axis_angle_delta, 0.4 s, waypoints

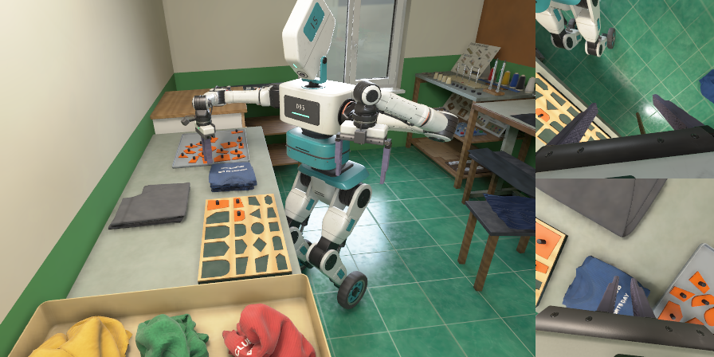R 445 -289 884, 1 0 -100, -22 -97 0, 27. L 320 430 1014, 0 0 -100, -35 94 0, 128. Base. Camera 1172 1007 1529, -56 -69 -46, -76 65 -4

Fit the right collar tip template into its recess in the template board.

right position: -7.3 -14.8 -1.0; rotation: -0.35 0.93 -0.03 0.5
left position: 0.0 0.0 0.0; rotation: 1.00 -0.10 -0.01 0.1
base: 0.0 0.0 0.0
